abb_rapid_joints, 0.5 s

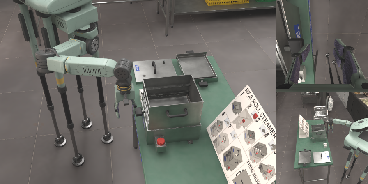R joints 72 107 -83 103 -72 93 71, 687 -154 129, 1 0 -100, -62 -78 0, 61. Torso joints 618. Base. Camera 1440 -833 1125, -53 54 -65, 72 69 -1
MoveAbsJ [72.2,106.8,-82.8,102.8,-72.2,92.9,70.7], vmax, fine, tool0;
g_MoveTo 61.4;
Set_torso [617.5];
Set_base [0.0,0.0,0.0];

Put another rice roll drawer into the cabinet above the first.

MoveAbsJ [76.8,108.5,-76.8,111.2,-68.3,94.7,67.1], vmax, fine, tool0;
g_MoveTo 69.5;
Set_base [0.1,-0.2,0.0];
